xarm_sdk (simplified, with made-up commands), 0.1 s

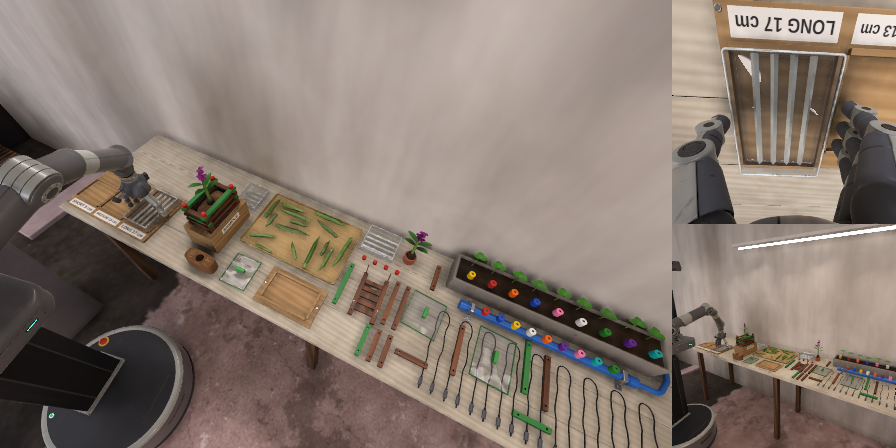R 13 665 49, 0 0 -100, -98 19 0, 148, tips 0 -87 176, 30 84 178, 0 84 178, -30 84 178. Base. Camera 963 46 1139, -10 58 -81, 96 26 6
arm.set_servo_cartesian([13.5, 664.7, 49.3, 179.9, 0.2, -101.1])
arm.set_gripper_position(823)
arm.move_thumb(0.0, -86.7, 176.0)
arm.move_index(30.3, 84.1, 178.3)
arm.move_middle(0.0, 84.2, 178.2)
arm.move_ring(-30.3, 84.3, 178.2)
base.move(0.0, 0.0, 0.0)

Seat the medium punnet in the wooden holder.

arm.set_servo_cartesian([13.5, 665.0, 74.1, 179.9, 0.3, -101.1])
arm.set_gripper_position(820)
arm.move_thumb(0.0, -87.4, 176.1)
arm.move_index(30.3, 83.4, 178.3)
arm.move_middle(0.0, 83.5, 178.2)
arm.move_ring(-30.3, 83.6, 178.3)
base.move(-0.2, 0.0, 0.0)
